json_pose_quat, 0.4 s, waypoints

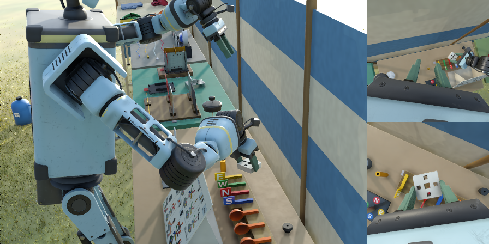R 491 -180 853, 37 17 -91, 46 -89 2, 57. L 539 74 1174, 40 -30 -87, -59 -81 1, 36. Base. Camera -75 -1459 1644, 24 88 -41, 95 -30 -7
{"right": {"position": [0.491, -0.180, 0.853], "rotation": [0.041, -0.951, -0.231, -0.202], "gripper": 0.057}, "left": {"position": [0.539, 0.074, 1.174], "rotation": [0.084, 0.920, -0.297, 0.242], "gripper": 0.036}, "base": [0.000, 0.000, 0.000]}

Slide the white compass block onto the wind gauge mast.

{"right": {"position": [0.409, -0.092, 0.917], "rotation": [0.087, -0.873, -0.441, -0.187], "gripper": 0.051}}
